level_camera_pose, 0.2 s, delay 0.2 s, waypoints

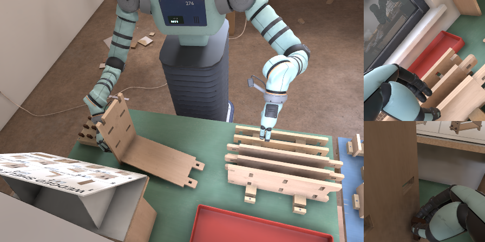R -389 799 470, 53 79 -31, -43 -6 -90, 4, tips 12 31 104, 18 48 105, 3 48 105. L 163 689 418, 0 100 -1, 27 0 96, 20, tips 13 -23 105, 18 -56 106, 3 -55 106. Base. Camera 1692, -12 81 58, 99 15 0
R403700368553579469457494410004t500500500i500500500m500500500 L541672355500600499527500596020t500500500i500500500m500500500 B500500500

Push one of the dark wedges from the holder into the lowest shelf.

R402702367553579469457493410000t501514495i499491496m500493497 Lm500500499 B500499500
